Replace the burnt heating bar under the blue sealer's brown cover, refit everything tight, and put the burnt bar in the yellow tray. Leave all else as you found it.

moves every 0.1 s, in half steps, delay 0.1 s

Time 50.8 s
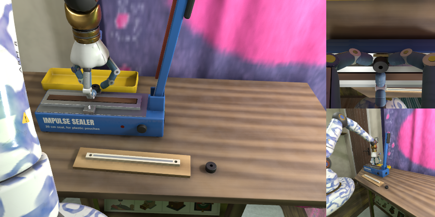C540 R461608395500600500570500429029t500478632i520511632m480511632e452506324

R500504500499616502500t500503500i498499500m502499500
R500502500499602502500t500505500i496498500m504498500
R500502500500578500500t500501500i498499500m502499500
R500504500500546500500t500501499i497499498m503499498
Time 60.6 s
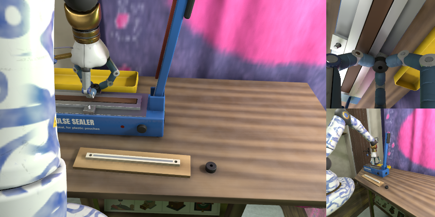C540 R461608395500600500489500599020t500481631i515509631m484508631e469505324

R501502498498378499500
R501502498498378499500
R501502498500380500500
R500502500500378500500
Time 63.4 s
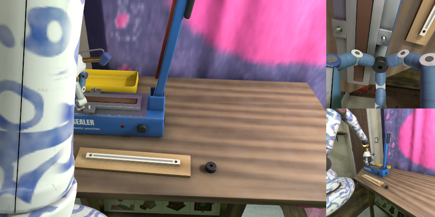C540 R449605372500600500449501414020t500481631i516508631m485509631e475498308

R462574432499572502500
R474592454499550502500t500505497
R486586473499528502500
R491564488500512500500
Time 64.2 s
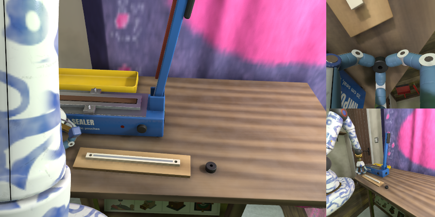C540 R441629358500600500414500449020t500481631i516508631m485509631e471502318

R500504500t500503499m505497498
Rt500504498i494497496m506496496
Ri495497497m505497497
Rt500501499i498499499m502499499
Rt500499500i501500500m499500500
Rt500498500i501501500m499501500
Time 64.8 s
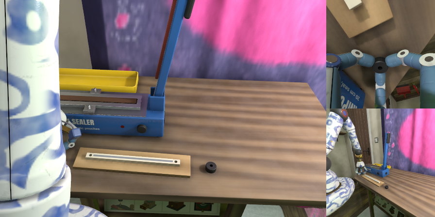C540 R441629357500600500414500449021t500481631i516508631m484509631e471502318

Rt500498500i501501500m498501500
Rt500497500i502501500m498502500
Rt500496500i503502500m496502500
Rt500497501i503502501m497502501
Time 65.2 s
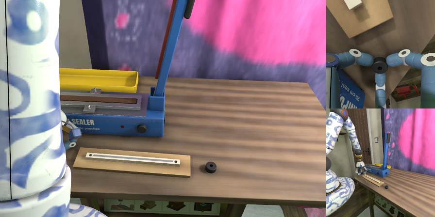C540 R441629358500600500414500449026t500477631i518509631m482510631e471502318

Ri503502501m497502501
Rt500499501i502502501
R500498500m499501501
R500478500i501501501
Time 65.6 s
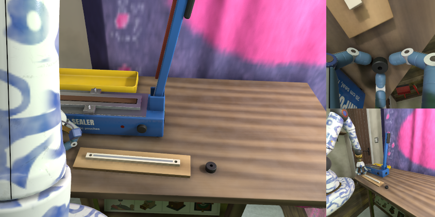C540 R441629358500600500414500449034t500475632i521512632m479512632e471502318

R502454501500506500500t500498501i503502501m498501501
R508428507500522500500t500493501i507504502m493504502
R513414517500540500500t500490506i512507508m488507508
R519418530500562500500t500484514i513508513m487508513
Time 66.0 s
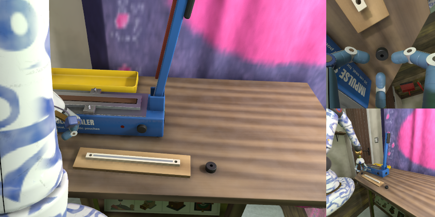C540 R443615359500600500408500462048t500468635i528516635m472516636e470497307

R526432542499582502500t500482512i516509511m484509511
R532450547499594502500t500481506i515509506m485509506
R532468547499598502500t500483501i515509502m485509502
R533478550500602500500t500487499i513508500m487507500
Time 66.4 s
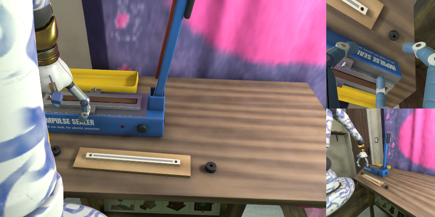C540 R448604367500600500401500515088t500448647i545526646m455526647e470496303

R534480551500604500500t500491500
R534482549502602501500i504502500
R534484549502602501500t500498500
R532486547500600500500
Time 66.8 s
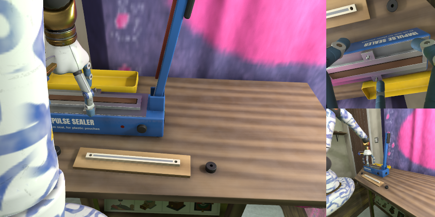C540 R455599379500600500445500583111t500436647i555532647m445531646e471498309

R532488547500596500500
R526490539500578500500
R518494528503558499500
R510498515503532499500
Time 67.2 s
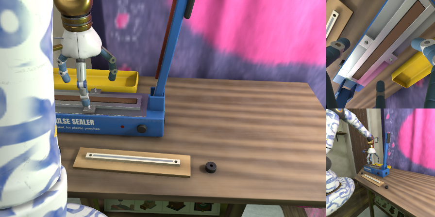C540 R461597387500600500499500600111t500436646i555532647m445532646e471500314

hold
R500502500500502500500
hold
hold
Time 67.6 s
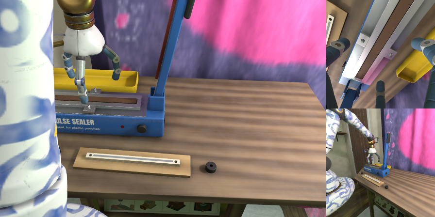C540 R461596388500600500505500600111t500436646i555532647m445532646e471500314

R501522498
R504540498
R503550499
R500548500
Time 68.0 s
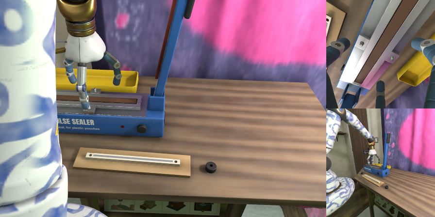C540 R461603387500600500504500600111t500436646i555532647m445532646e471501316

R500538500
R500524500
R501514498
hold
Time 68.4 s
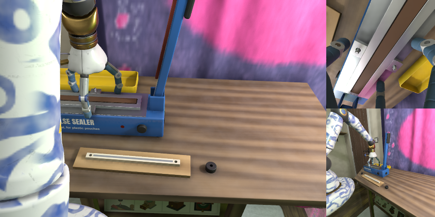C540 R461608387500600500504500600111t500436646i555532646m445532646e472502319

hold
Rt500504500i497498500m503498500
Rt500510500i492496500m508495500
Rt500512500i489494500m511493500
Rt500499500i488493500m512493500
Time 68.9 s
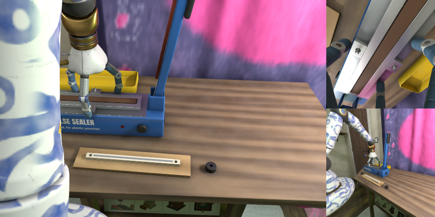C540 R461608387500600501504499600104t500442647i553531646m448530646e472502318

Rt500495500i488493501m510494501
Rt500501500i495497501m505498501
R498506499t500511500i489494500m512494500
Rt500516499i484491498m516491498
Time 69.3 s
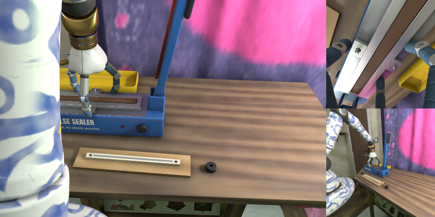C540 R461608387500600501504499600093t500441647i546526646m455526646e472502318

Rt500513500
Rt500518499i485489498m514489498
Ri490489499m511489498
Rt500517499m509488498
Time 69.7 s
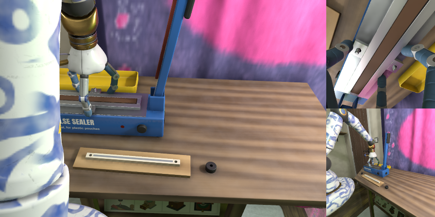C540 R461608387500600501504499600081t500443647i537525646m464524646e471502318

Ri493488498
hold
Ri493487498m507487498
hold
Ri494487499m506487498
hold
R501500498
R501494498i496487499m505486499
R500486500
R498480499
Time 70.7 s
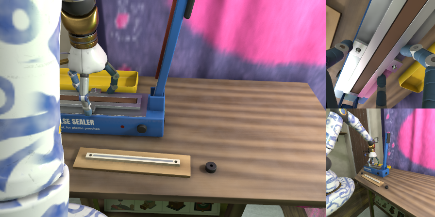C540 R461606387500600500504500600081t500442646i537524646m464523646e471502318

R498476499
R500474500i496487498m504486498
R500482500
hold
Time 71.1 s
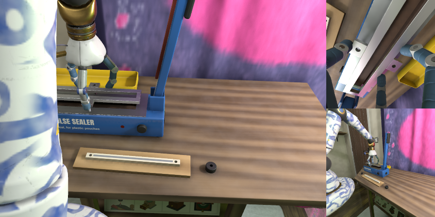C540 R461602387500600500504500600081t500442646i537523646m463523647e471501316

R500502500
hold
R500500496
R495494474
R490488447
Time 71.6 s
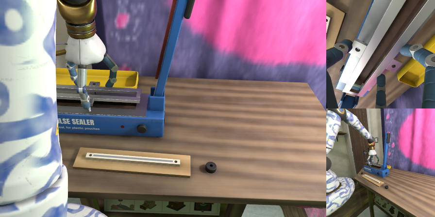C540 R461601387500600500504500600081t500441646i537523646m463523647e471500314

R496492418499500502500
R515502402
R546508404499500502500
R576510417
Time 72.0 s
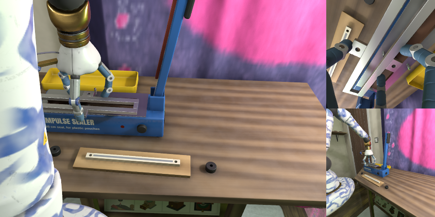C540 R462600370499600500504500600081t500441646i537523646m463522647e469494298

R597516437499500502500
R604520451
R609522463499500502500
R614520471
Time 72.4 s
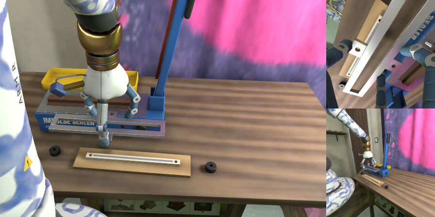C540 R482603357498600501504499600081t500441646i537523646m463522647e471493292

R615520476
R615522481500500500500
R617522484
R618522487
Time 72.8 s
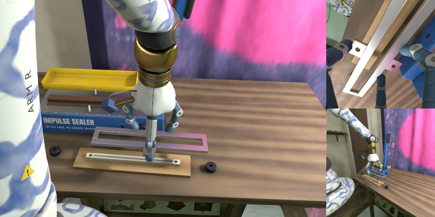C540 R505607353496600501504499600081t500441646i537523646m463522647e478495297

R619522488498500499500
R617522489e563522527
R617522492500500500500
R618520494
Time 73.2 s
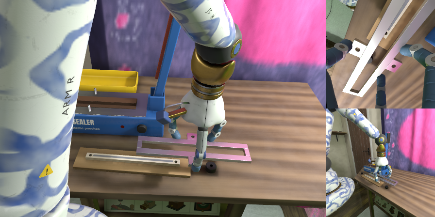C540 R529611350495600501504500600081t500441646i537523646m463522647e491499303

R617520496500500500500
R617522496500500500500
R613524496
R602524498
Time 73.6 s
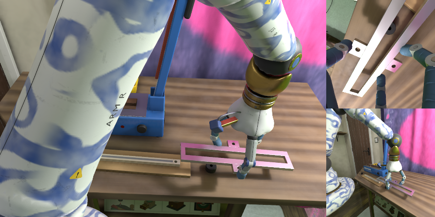C540 R550615349494600501503499600081t500441646i537523646m463522647e502505307

R567528501501500498500
R532532501
R509528501
R502524501
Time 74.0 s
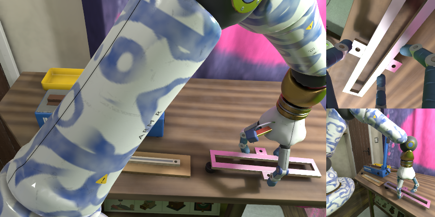C540 R565622349493600501503499600081t500441646i537523646m463522647e513514310

R499514502500500500500
hold
hold
hold
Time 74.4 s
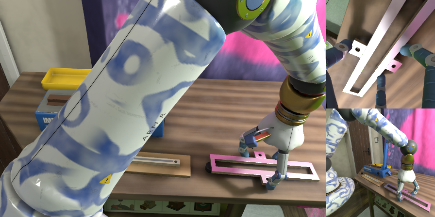C540 R565624349494600501503499600081t500441646i537523646m463522647e514514311

R500502500
R500504500
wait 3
Rt500510500i498495499m503495499
Rt500499500i500500501m501500500
Ri501500500m499500500
Rt500499500i502500500m498500500
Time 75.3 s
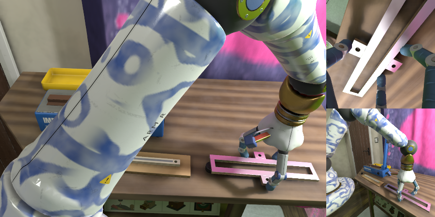C540 R565624349494600501503499600083t500439646i538524647m463524647e514514311

Rt500499500i502501500m497500500
Rt500498500i503501500m497501500
Rt500493500i512506500m486506500
Rt500491500i516507500m483508500
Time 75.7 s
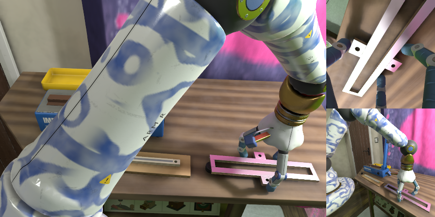C540 R565624349494600501503499600093t500436646i542526647m458525647e514514311

Rt500495500m487507500
Rt500501500
Rt500504501i502501500
Rt500505500m499500500
R500488500
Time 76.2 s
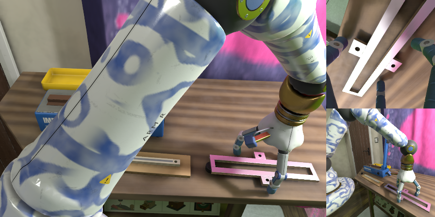C540 R565624349494600501503499600112t500434647i555532647m445532647e514514311

R497464501
R473454498t500506500i496497500m504498500
R432464496t500511500i491495500m509495500
R402478497501500498500t500511500i490494500m509495500
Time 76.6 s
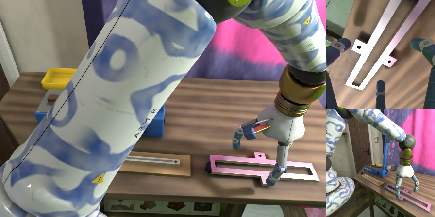C540 R561617349494600501503499600106t500439647i553530647m447531647e511511309

R390484496t500507500i490494500m509495500
R389486498498500499500t500504500i490494499m510494500
R390486501t500504500i490494495m510494497
R390486504t500506500i489494491m510494492
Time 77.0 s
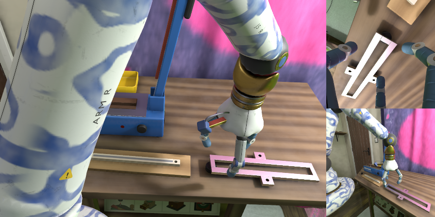C540 R536613348496600501504499600077t500450647i538522645m461523646e493500303

R390486504500500500500t500509497i489494487m510494488
R391486506t500511492i490495491m510494489
R391486511t500512489i497498495m504498494
R390486515497500501500t500512489i497498498m503498497
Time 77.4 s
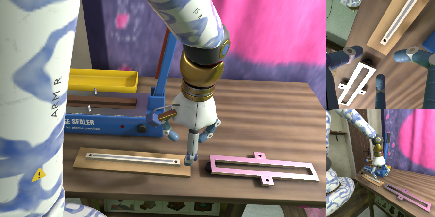C540 R513609350497600501504499600050t500463639i526515633m473516634e480495297

R390486520t500508496m500501500
R393484526500500500500t500501504i494496498m504498498
R394484532t500495502i499500500m502499499
R397486538500500500500t500501497
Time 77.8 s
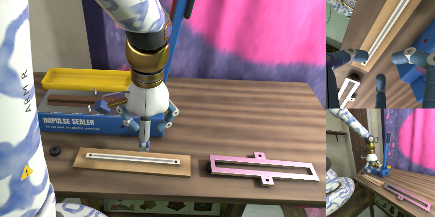C540 R491605354498600501504499600042t500468638i523513632m475515632e472493293

R399486547t500500496i500501500m501499500
R407486561t500504497i496497498m505497498
R418486574500500500500i501500501m500500501
R434488589t500502498i498499499m502498499
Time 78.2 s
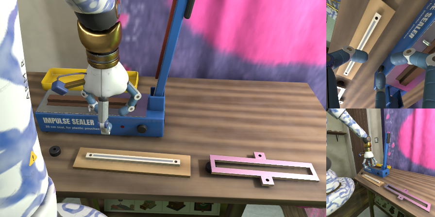C540 R474602364499600500504500600038t500470633i522513631m478513631e470494295

R455490597500500500500t500501499i503502501m498501501
R475492592
R487496576t500500501
R494498548
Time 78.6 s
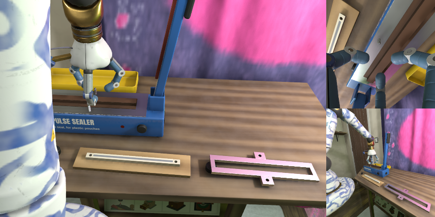C540 R465600384500600499504501600040t500471632i524514632m476514632e472499313

R498500522
hold
hold
hold
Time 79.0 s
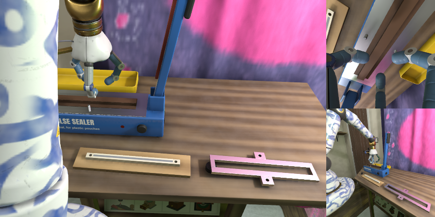C540 R465600387500600500504500600041t500471633i524514632m476514632e472500315

R502520501
R502540501
R502550501
R500546500
